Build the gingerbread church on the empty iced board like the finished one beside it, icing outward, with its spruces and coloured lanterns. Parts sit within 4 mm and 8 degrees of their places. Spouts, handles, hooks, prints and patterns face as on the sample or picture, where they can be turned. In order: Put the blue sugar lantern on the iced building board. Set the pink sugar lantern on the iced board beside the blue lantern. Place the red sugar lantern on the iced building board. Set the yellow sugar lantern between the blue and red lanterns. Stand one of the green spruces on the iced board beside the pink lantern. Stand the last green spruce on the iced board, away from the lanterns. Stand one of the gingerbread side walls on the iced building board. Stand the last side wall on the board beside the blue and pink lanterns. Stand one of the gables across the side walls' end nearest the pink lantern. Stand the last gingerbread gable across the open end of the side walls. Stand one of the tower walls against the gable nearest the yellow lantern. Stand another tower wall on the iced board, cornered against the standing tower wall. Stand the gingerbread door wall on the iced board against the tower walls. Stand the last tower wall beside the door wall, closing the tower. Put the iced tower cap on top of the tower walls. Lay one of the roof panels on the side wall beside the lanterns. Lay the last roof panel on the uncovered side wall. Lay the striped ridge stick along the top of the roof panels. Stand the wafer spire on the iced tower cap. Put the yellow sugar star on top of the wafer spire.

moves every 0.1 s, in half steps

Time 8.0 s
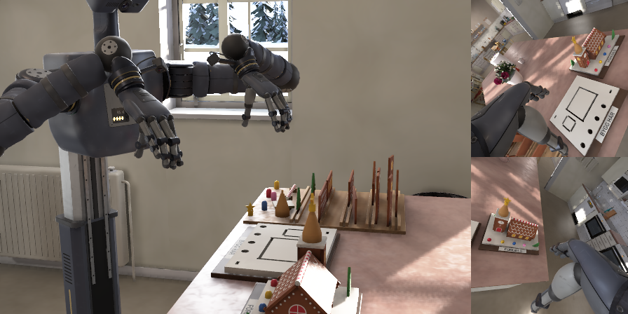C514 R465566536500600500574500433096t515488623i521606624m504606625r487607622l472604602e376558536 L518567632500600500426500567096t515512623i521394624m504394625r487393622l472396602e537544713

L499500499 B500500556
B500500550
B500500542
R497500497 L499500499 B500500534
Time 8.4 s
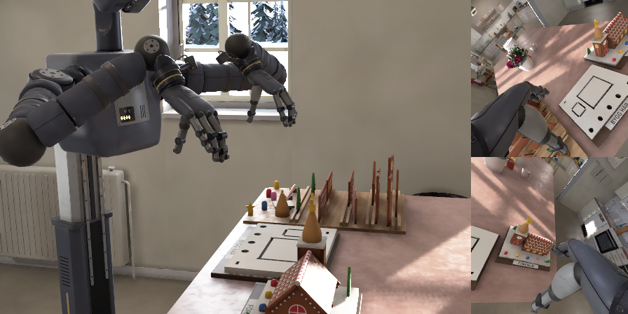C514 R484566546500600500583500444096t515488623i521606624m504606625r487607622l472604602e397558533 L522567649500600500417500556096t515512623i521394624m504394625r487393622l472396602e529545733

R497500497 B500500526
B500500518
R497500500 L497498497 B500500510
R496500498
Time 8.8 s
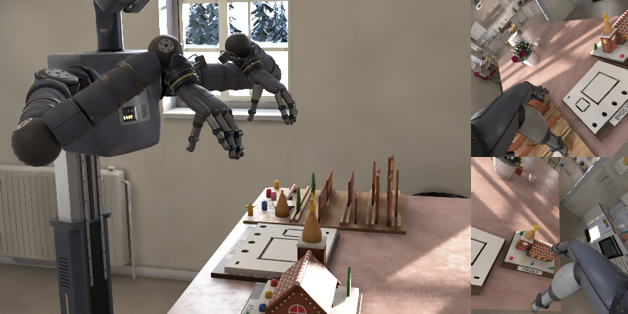C514 R490566550500600500586500448096t515488623i521606624m504606625r487607622l472604602e405558533 L523567654500600500414500552096t515512623i521394624m504394625r487393622l472396602e525545740

hold
hold
L500500500
hold
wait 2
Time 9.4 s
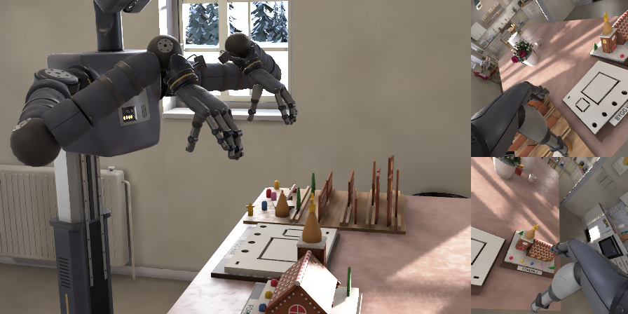C514 R489566549500600500586500448096t515488623i521606624m504606625r487607622l472604602e404558533 L523567654500600500414500552096t515512623i521394624m504394625r487393622l472396602e525544740

Li501500500r500508501l500501501
Li502500500m501500500r500538496l502520507
Lm502500500r502563471l505552499
Li502500500r502555450l507563472
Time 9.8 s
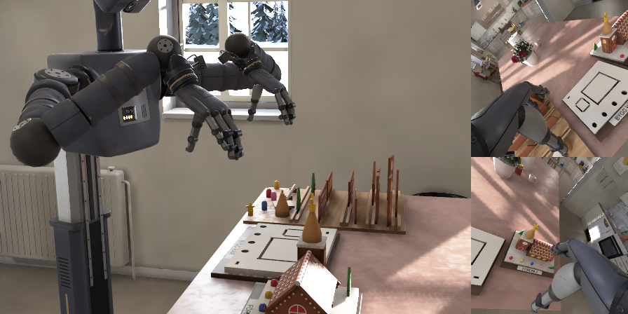C514 R489566549500600500586500448096t515488623i521606624m504606625r487607622l472604602e404558533 L523567654500600500414500552096t515512623i523395624m505394625r488445608l475432608e525544740

Lr502529451l505543452
Lr501506471
Ll500500480
Lr501499497
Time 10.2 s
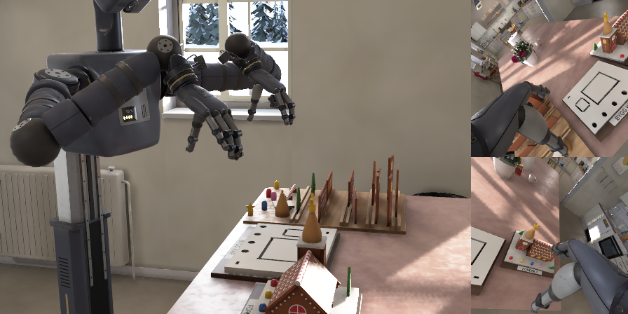C514 R489566549500600500586500448096t515488623i521606624m504606625r487607622l472604602e404558533 L523567654500600500414500552096t515512623i524395624m506394625r490460567l478461561e525544740

R500490500501500499500 L500496503500504500500t500492501i500511501m500508500r500500498l501500498
R500476500503500495500 L502490509500508500500t500488501i500515501m500512500
R499468501508498488500 L508496517500516500500t500488501i500514500m500512500
R499472501511498479500 L511512528500528500500t500488500i500511500m500512500
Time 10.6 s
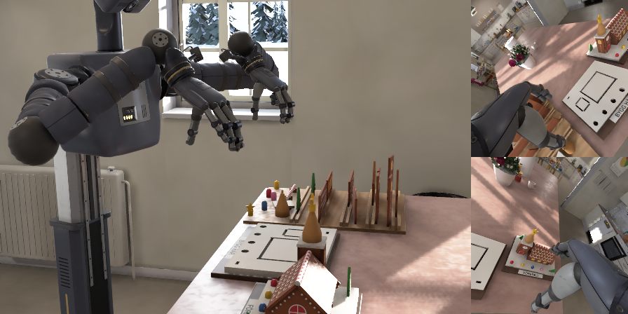C514 R490561549507600504586496449096t515488623i521606624m504606625r487607622l472604602e403557532 L524567656500600500420500560077t515500624i524410625m506406625r490460566l479461560e524544744

R497486500513498472500 L515530543500540500500t500487500i500512500m500512500
R499504501514498468500 L518548556500552500500t500487500i500513500m500512500
R497520503517498466500 L515564565499560501500t500488500i500512500m500512500
R496530501517498466500 L511576569497564500500t500489500i500505500m500512500
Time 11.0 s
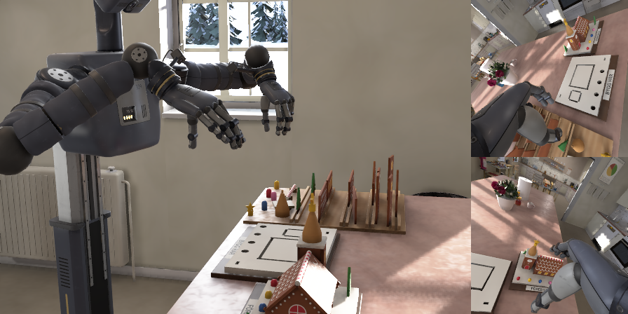C514 R490563550530594516584482449096t515488623i521606624m504606625r487607622l472604602e390562532 L527579669499600500450499586048t515485624i524425625m506421625r490460566l479461560e509547765

R496540498517498466500 L502586568499566499500t500491500i500505500m500505500
R495548497517498466500 L491594565499564499500t500498500m500505500
R495558497519498467500 L483598559499564499500t500498500m500503500
R492564497522498467500 L477600555500564500500t500495499i500503499m500505499l500500499
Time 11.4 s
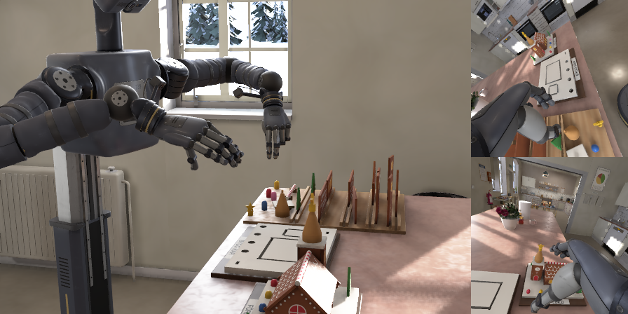C514 R490574550552581529578469447096t515488623i521606624m504606625r487607622l472604602e371565536 L525599682500600500496500600037t515480624i524428625m506427625r490460566l479461560e494543778

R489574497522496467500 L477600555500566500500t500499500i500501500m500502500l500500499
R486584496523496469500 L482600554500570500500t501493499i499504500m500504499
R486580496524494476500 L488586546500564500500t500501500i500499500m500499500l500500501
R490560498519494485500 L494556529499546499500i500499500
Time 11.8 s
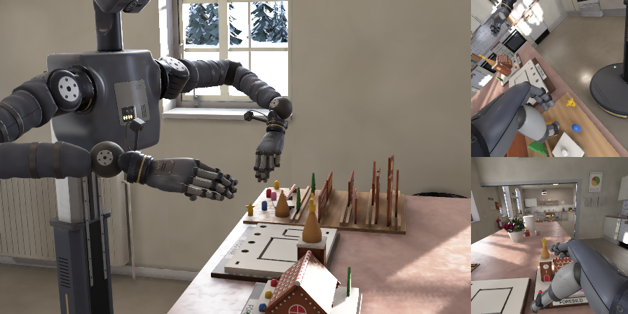C514 R487590550565563543574463443096t515488623i521606624m504606625r487607622l472604602e359566540 L521619693499600500541501591031t515476624i523430625m506430625r490460566l478461560e495545777

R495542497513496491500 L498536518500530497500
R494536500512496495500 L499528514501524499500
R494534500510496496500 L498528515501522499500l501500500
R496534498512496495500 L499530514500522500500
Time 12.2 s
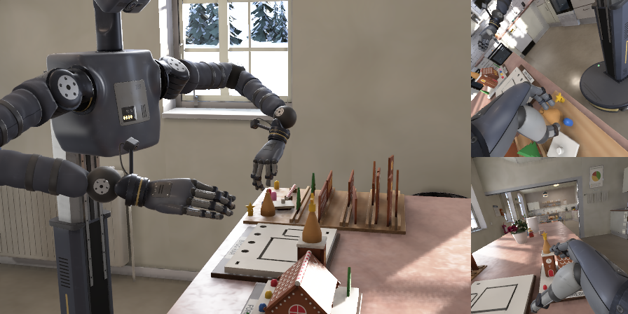C514 R486597550566556550574464443096t515488623i521606624m504606625r487607622l472604602e359563539 L521626696500600500557500582034t515478624i524429625m506428625r490460566l479461560e498548775

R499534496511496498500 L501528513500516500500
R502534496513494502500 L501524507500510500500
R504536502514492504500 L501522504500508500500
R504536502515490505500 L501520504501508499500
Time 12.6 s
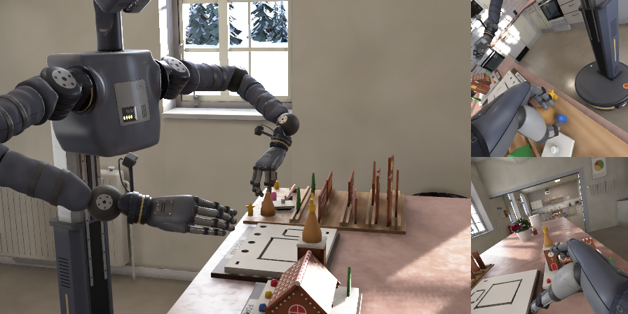C514 R487605550563551559577470443096t515488623i521606624m504606625r487607622l472604602e364559536 L521631698500600500564500577034t515478624i524429625m506428625r490460566l479461560e499550774

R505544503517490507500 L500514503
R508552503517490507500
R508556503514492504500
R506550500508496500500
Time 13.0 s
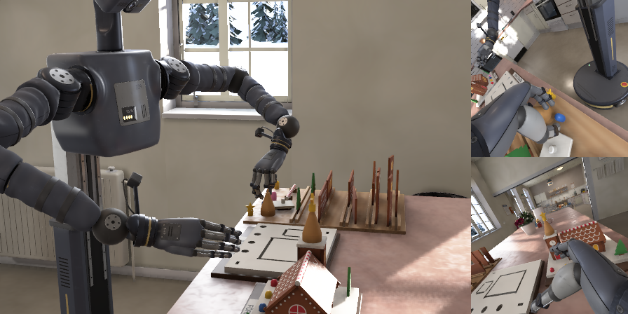C514 R488615551557545568581479446096t515488623i521606624m504606625r487607622l472604602e372561534 L521632698500600500565500576034t515478624i524429625m506428625r490460566l479461560e500551773

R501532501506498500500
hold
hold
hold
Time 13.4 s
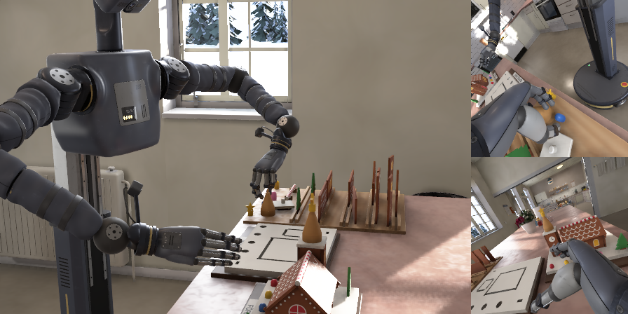C514 R488618551557544569582480446096t515488623i521606624m504606625r487607622l472604602e374563534 L521632698500600500565500576034t515478624i524429625m506428625r490460566l479461560e500551773

hold
L500494500500508500500
L500488500500518500500
L499488499501524499500
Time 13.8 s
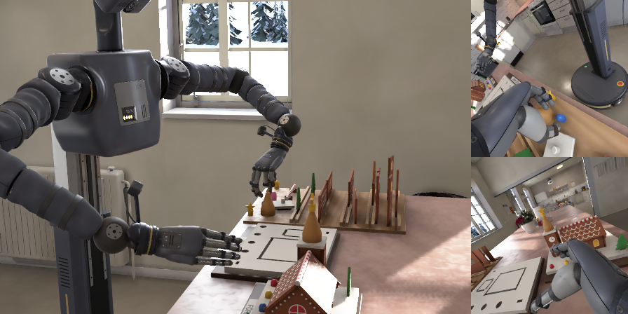C514 R488618551557544569582480446096t515488623i521606624m504606625r487607622l472604602e374563534 L521631698501600500571500570034t515478624i524429625m506428625r490460566l479461560e501551773

L500490500501526499500
L500492500501530499500e516506485
L500494500503532497500e518504484
L499494499503534497500
